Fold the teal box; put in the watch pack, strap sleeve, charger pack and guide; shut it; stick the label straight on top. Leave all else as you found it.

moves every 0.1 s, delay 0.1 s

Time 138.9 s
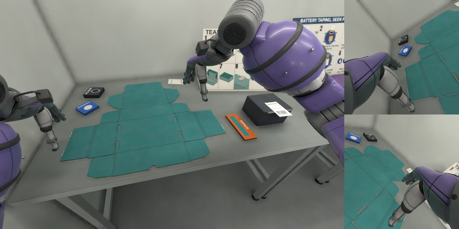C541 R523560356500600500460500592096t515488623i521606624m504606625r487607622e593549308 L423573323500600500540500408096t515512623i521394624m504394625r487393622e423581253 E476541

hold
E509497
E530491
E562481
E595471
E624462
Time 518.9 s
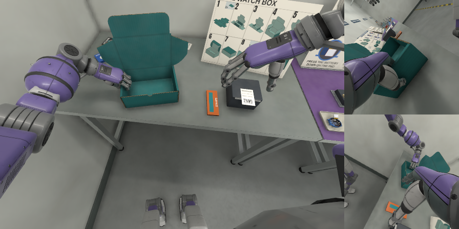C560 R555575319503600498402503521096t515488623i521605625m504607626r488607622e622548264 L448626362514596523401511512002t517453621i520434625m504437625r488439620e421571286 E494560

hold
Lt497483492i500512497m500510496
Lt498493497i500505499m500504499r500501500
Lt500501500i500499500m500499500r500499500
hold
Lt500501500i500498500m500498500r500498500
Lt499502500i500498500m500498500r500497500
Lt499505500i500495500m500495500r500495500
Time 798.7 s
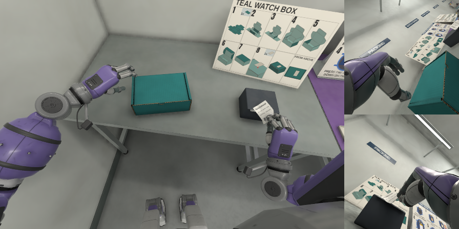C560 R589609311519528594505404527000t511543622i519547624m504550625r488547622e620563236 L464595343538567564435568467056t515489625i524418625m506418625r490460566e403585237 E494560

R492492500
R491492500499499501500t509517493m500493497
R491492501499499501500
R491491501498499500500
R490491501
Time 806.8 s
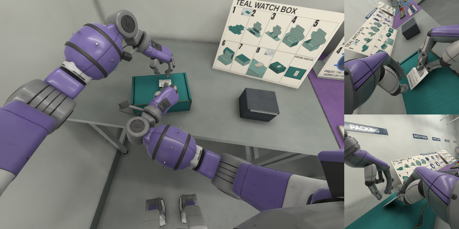C560 R498608347499547588586456525000t514543623i522549625m504547624r488547622e543600265 L494605363499600509401500487018t515469624i523436625m506437625r490460566e434565296 E494560

hold
hold
hold
L502502499500497500500
L503505499500493499500
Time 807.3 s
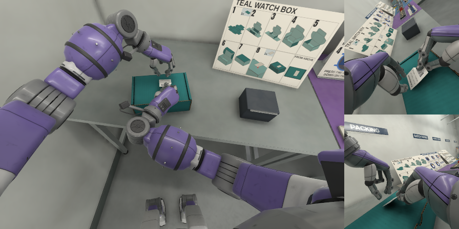C560 R498608347499547588586456525000t514544624i522549625m504547625r488547622e543600265 L495605363499600509401500487018t515469624i523436625m506437625r490460566e433565296 E494560

L502507499500491499500
L502506499500491499500
L503505498500492499500
L503506498500493499500
L502504500501495500500
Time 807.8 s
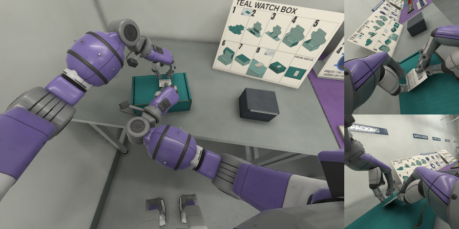C560 R498608347499547588586456525000t514544624i522549625m504547625r488547622e543600265 L496608362499600508404502472018t515469624i523436625m506437625r490460566e432569293 E494560

hold
L500500500500500500500
hold
hold
hold
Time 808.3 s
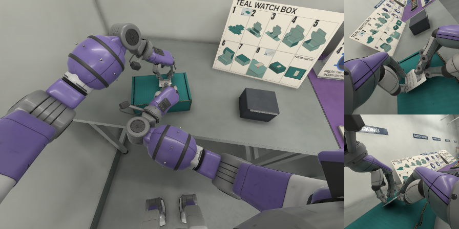C560 R498608347499547588586456525000t514544624i522549625m504547625r488547622e543600265 L496609362499600509405502469018t515469624i523436625m506437625r490460566e432569293 E494560

L500501500
L500502500
L500503500
L500503500
hold
L500502499
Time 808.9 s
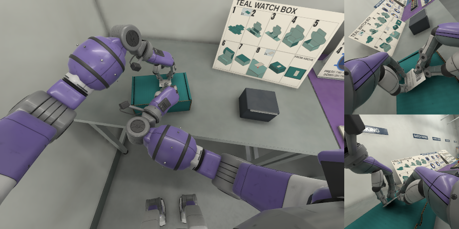C560 R498608347499547588586456525000t514544624i522549625m504547625r488547622e543600265 L496610362499600509405502469018t515469624i523436625m506437625r490460566e432570293 E494560

L500502500
L500502500
L500502500
hold
L500502500
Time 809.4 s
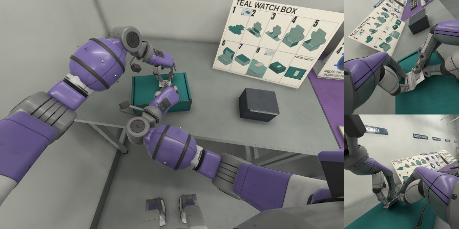C560 R498608347499547588586456525000t514544624i522549625m504547625r488547622e543600265 L496611362499600509405502469018t515469624i523436625m506437625r490460566e432570292 E494560

L500503500
L500504500t499501501
R500500500 L500500500
hold
hold
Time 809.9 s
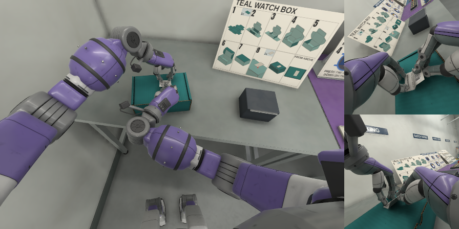C560 R498608347499547588586456525000t514543624i521549625m504547625r488547622e543600265 L496611362499600509405502469018t515470625i523437625m506437625r490460566e432570292 E494560

hold
hold
hold
Rm500500499
Rt503504499i499496499m500500499
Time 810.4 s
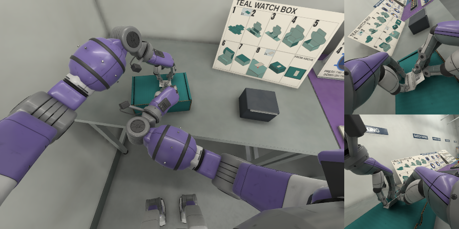C560 R498608347499547588586456525000t514543624i521549625m504547625r488547622e543600265 L496611362499600509405502469018t515470625i523437625m506437625r490460566e432570292 E494560

Rt500499500i500501500m500500501
Rm500501500r500501500 L500501500
Rt501498500i500502501m500501500r500502500 Lt500501500
Rt501498500i500504501m500502499r500503500
Rt501497500i500506501m500503500r500504500
